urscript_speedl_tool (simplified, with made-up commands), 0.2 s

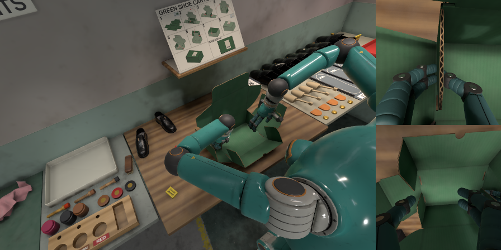R 262 675 645, -12 98 15, -87 -3 -50, 76, tips 0 -50 145, 12 42 146, -12 44 147. L 63 792 635, -11 96 27, 87 -3 48, 0, tips 0 6 145, 12 -8 145, -12 -8 147. Base. Camera 824, -10 70 71, 99 14 0

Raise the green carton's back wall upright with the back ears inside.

right: speedl(in_tool([0.077, -0.183, -0.064, 0.01, -0.25, -0.01]), a=5)
right: rq_move(135)
right: set_thumb([0.000, 0.029, 0.000])
right: set_index([0.000, -0.033, 0.000])
right: set_middle([0.000, -0.035, 0.000])
left: speedl(in_tool([0.000, 0.000, 0.000, 0.00, 0.00, 0.00]), a=5)
left: rq_move(255)
left: set_thumb([0.000, 0.000, 0.000])
left: set_index([0.000, 0.000, 0.000])
left: set_middle([0.000, 0.000, 0.000])
set_base([0.000, 0.000, 0.00])
